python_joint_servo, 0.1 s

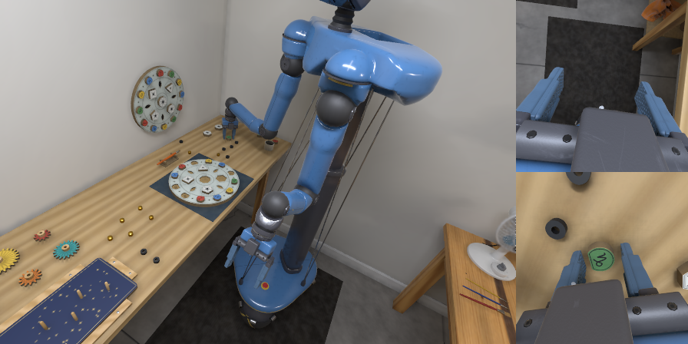R joints 60 4 95 0 -99 -153, 274 -546 19, 0 0 -100, 100 6 0, 47. L joints 44 -7 133 -1 -94 1, 356 487 187, 36 38 -85, 72 -70 0, 94. Torso joints 774. Base. Camera 499 886 880, -24 -76 -61, -97 19 15
right.servo_j([1.040, 0.073, 1.650, 0.000, -1.723, -2.670])
right.gripper.move(0.047)
left.servo_j([0.767, -0.129, 2.315, -0.018, -1.635, 0.024])
left.gripper.move(0.094)
torso.move(0.774)
base.move(0.000, 0.000, 0.000)

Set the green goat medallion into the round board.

right.servo_j([1.040, 0.073, 1.650, 0.000, -1.723, -2.661])
right.gripper.move(0.017)
